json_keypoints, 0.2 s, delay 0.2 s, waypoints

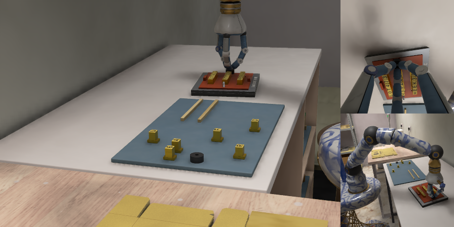R 513 -318 49, 1 0 -100, -84 54 0, 8, tips 0 -12 146, 11 6 147, -10 6 147. Base. Camera 165 1185 395, 32 -90 -31, -94 -33 -3
{"arm": {"points": [512.1, -318.1, 169.4, 524.7, -325.3, 49.5, 501.1, -310.2, 49.4], "thumb": [0.0, -11.9, 146.5], "index": [10.5, 5.9, 147.0], "middle": [-10.5, 6.0, 147.1]}, "base": [0.0, 0.0, 0.000]}

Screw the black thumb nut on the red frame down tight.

{"arm": {"points": [512.6, -317.8, 161.5, 516.4, -331.0, 41.5, 509.5, -304.0, 41.6], "thumb": [0.0, -12.3, 147.0], "index": [10.4, 5.9, 147.0], "middle": [-10.8, 6.0, 147.0]}, "base": [0.0, 0.1, 0.000]}
